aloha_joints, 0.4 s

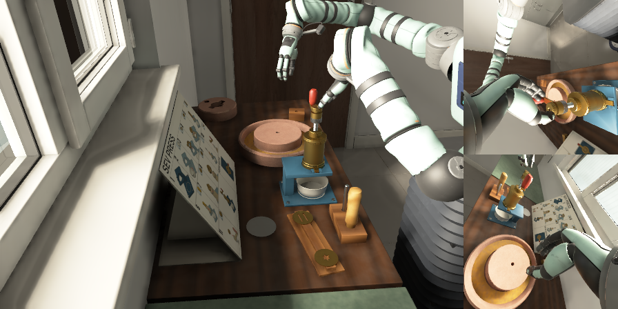R joints 83 84 -55 93 138 -79 -5, 553 -291 251, 0 0 -100, 57 82 0, 35, tips 13 16 105, 17 63 106, 3 63 105. L joints 82 38 -29 97 129 -103 -32, 509 11 286, 44 -27 -86, 57 82 3, 33, tips 13 -16 104, 18 -62 105, 4 -63 105. Torso joints 182. Base. Camera 745 856 661, 0 -86 -52, -100 3 -5
[1.429, 0.666, -0.506, 1.697, 2.244, -1.803, -0.555, 0.42, 0.013, -0.016, 0.104, 0.018, -0.062, 0.105, 0.004, -0.063, 0.105, 1.452, 1.472, -0.959, 1.617, 2.408, -1.385, -0.083, 0.43, 0.013, 0.016, 0.105, 0.017, 0.063, 0.106, 0.003, 0.063, 0.105, 0.182, 0.000, 0.000, 0.000]

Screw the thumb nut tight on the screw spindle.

[1.119, 0.634, -0.284, 2.084, 1.818, -1.552, -0.720, 0.41, 0.013, -0.016, 0.105, 0.018, -0.062, 0.105, 0.004, -0.063, 0.105, 1.452, 1.471, -0.959, 1.615, 2.407, -1.386, -0.084, 0.43, 0.013, 0.015, 0.104, 0.017, 0.064, 0.105, 0.004, 0.063, 0.105, 0.182, 0.000, 0.000, 0.000]
